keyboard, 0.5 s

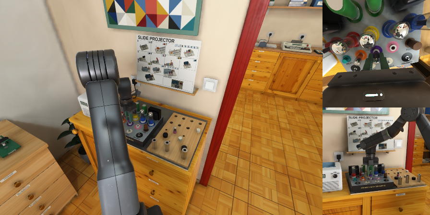R -193 586 708, 0 100 -1, 79 0 -61, 20. Base. Camera 689, 0 58 81, 100 0 0

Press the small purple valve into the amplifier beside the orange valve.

> f15 x20
